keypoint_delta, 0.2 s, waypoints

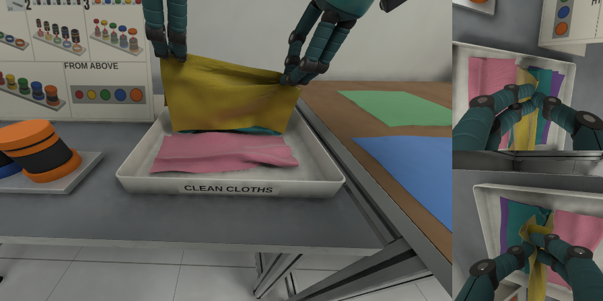R 112 68 293, -22 92 33, 6 35 -94, 0, tips 0 0 144, 12 10 147, -12 16 144. L -75 33 259, -22 92 33, -5 -34 94, 0, tips 0 13 143, 12 1 143, -12 4 144. Base. Head 0 40. Camera 198, 0 64 77, 100 0 0

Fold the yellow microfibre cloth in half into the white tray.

R499504497503500501503500501t500512494i500487494m500496499 L498505500502501499502501499t500494497i500503499m500507496 B500500500
